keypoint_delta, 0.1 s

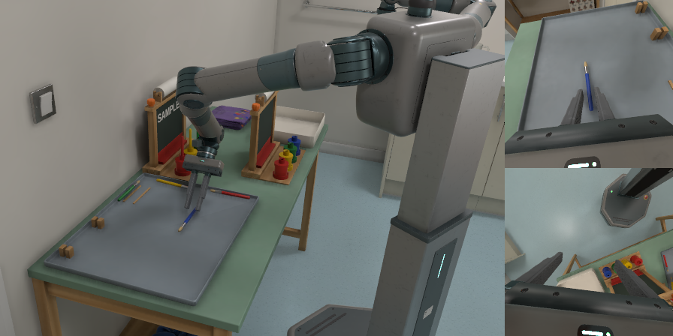R 503 481 1861, 0 100 1, -77 0 -64, 128. L -148 874 1406, -18 76 -62, -96 0 29, 27. Base. Camera 1671, 3 46 89, 100 -6 0

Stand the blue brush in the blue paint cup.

R500500500500500500500500500 L500513499500501502500502502 B500500500
